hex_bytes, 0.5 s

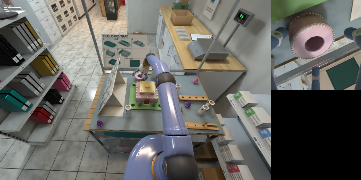R 44 683 758, -27 92 30, -61 -40 68, 111, tips 0 -63 147, 55 32 147, -55 32 147. Base. Camera 757, 0 77 64, 100 0 0

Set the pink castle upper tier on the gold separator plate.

8037A58CE8008008003E48008358007E57E280282A7F1801800800800
